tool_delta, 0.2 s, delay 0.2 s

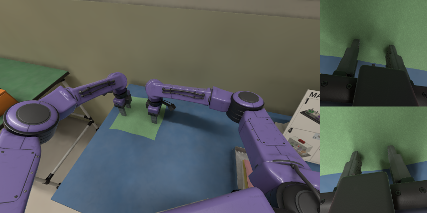R -23 590 418, 0 100 0, 28 0 96, 50. L -196 591 469, 0 100 -1, -28 -1 -96, 50. Base. Head -12 50. Camera 604, 0 77 64, 100 0 0

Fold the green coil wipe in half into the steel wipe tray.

R500499505500500500500 L500500505500500500501 B500500500
